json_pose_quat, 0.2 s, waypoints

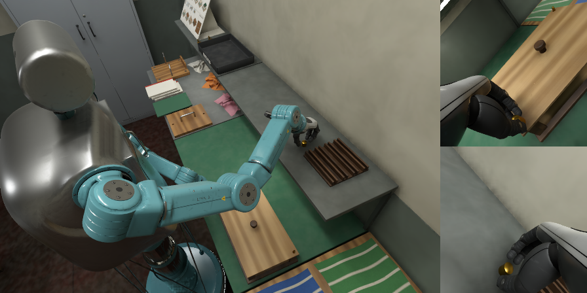R 652 -139 346, 4 0 -100, 100 -1 4, 31, tips 15 24 124, 21 70 125, 4 70 125. L 306 -37 107, -5 3 -100, -95 32 6, 9, tips 15 -37 126, 20 -61 125, 3 -62 126. Base. Camera 116 -584 1064, 28 62 -73, 84 -52 -12
{"right": {"position": [0.652, -0.139, 0.346], "rotation": [0.014, 0.710, 0.704, 0.012], "gripper": 0.031, "thumb": [0.015, 0.024, 0.124], "index": [0.021, 0.070, 0.125], "middle": [0.004, 0.070, 0.125]}, "left": {"position": [0.306, -0.037, 0.107], "rotation": [0.010, 0.584, -0.811, -0.028], "gripper": 0.009, "thumb": [0.015, -0.037, 0.126], "index": [0.020, -0.061, 0.125], "middle": [0.003, -0.062, 0.126]}, "base": [0.000, 0.000, 0.000]}

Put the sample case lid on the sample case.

{"right": {"position": [0.652, -0.139, 0.339], "gripper": 0.032}, "left": {"position": [0.307, -0.037, 0.101], "rotation": [0.011, 0.585, -0.811, -0.027], "gripper": 0.000, "thumb": [0.016, -0.057, 0.118], "index": [0.020, -0.051, 0.122], "middle": [0.005, -0.051, 0.122]}}
